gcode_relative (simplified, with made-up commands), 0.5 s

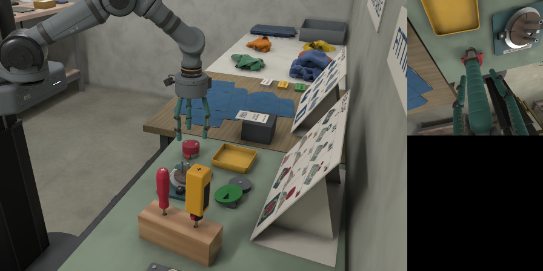R 590 195 89, 1 0 -100, 49 -87 1, 81. Base. Camera 959 -800 646, -27 84 -47, 95 33 3

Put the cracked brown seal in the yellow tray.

G91 G1 X30.9 Y-95.6 Z14.3 A0.0 B0.1 C-10.7 S91.8
